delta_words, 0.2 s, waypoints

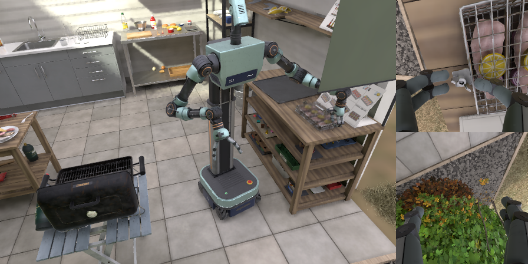R 105 909 1044, 27 82 -51, 95 -32 -2, 126, tips 0 -75 146, 12 74 147, -12 74 147. L 881 1024 1441, 0 100 0, -3 0 100, 37, tips 0 27 129, 12 -27 130, -12 -27 130. Base. Camera 1870, -3 58 81, 100 6 0

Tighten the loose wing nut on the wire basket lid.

R away 1 tipaway 0t500500500i500500500m500500500 L left 1 up 1 ccw 51 open 1t500500500i500501501m500500500 B500500500
